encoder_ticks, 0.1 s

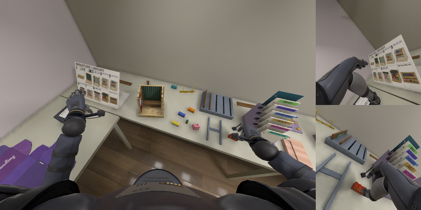R joints -49 62 14 122 -2 -48 82, 374 -480 69, 20 -11 -97, 85 -47 23, 20, tips 15 23 124, 15 71 125, 7 44 74, -10 40 66, -22 39 60. L joints -12 26 8 130 -16 -53 42, 500 397 215, 58 27 -77, -69 -32 -64, 96, tips 15 12 123, 21 -106 124, 4 -106 125, -13 -107 122, -28 -104 102. Torso joints 747. Base. Head 0 52. Camera 125 0 671, 62 0 -79, 0 -100 0
1486,2749,2211,3430,2025,1504,2978,20,15,23,124,15,71,125,7,44,74,-10,40,66,-22,39,60,1907,2347,2140,3525,1863,1442,2527,96,15,12,123,21,-106,124,4,-106,125,-13,-107,122,-28,-104,102,747,0,0,2048,2049,2640

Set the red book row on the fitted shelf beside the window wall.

1497,2745,2198,3424,2018,1506,2978,19,15,23,124,15,71,125,7,44,74,-10,40,66,-21,39,60,1907,2347,2140,3526,1863,1441,2527,96,15,12,123,21,-106,124,4,-106,125,-13,-107,122,-28,-104,102,747,0,0,2048,2049,2640
